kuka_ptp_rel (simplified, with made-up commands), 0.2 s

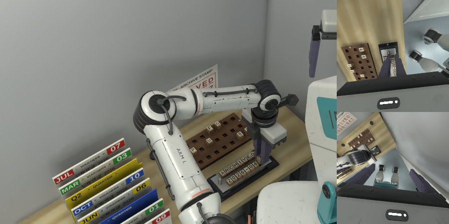R joints 145 0 -119 52 149 -107 46, 439 -32 1188, 0 0 -100, 0 -100 0, 128. L joints 111 33 -116 104 105 -72 15, 441 139 837, -1 0 -100, -77 -64 1, 16. Torso joints 269. Camera -490 201 2149, 63 13 -76, 10 -99 -9

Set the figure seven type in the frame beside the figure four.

R: PTP_REL {A1 0.03, A2 0.05, A3 0.01, A4 0.09, A5 0.01, A6 0.03, A7 0.02}
L: PTP_REL {A1 -1.16, A2 -0.18, A3 -0.49, A4 0.04, A5 -1.19, A6 1.00, A7 0.43}
L: GRIP(0.0)
